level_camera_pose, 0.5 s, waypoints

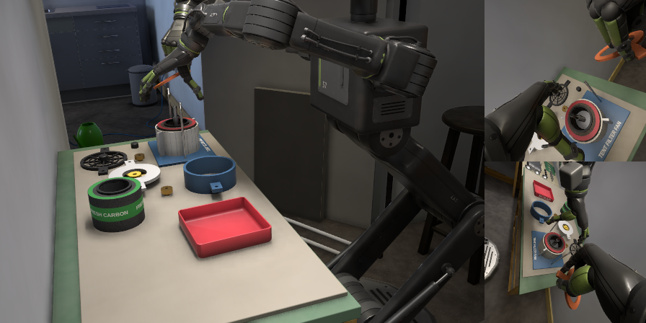R -176 290 1416, 0 100 1, -30 1 -96, 5, tips 15 31 125, 17 56 127, 7 45 63, -10 43 56, -22 42 51. L -193 331 1254, 0 100 1, 99 0 -14, 96, tips 15 24 116, 21 -118 116, 4 -119 118, -13 -119 114, -28 -116 94. Base. Camera 486, -2 38 93, 100 4 0
R456572604500600501470501404005t500500500i500500500m500500500r500500500l500500500 L452583564500600501599500486096t500500500i500500500m500500500r500500500l500500500 B500500500

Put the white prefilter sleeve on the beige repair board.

R456572604500600501471501404000t501515496i502484494m500500501 L452593564500600501599500487096m500501500
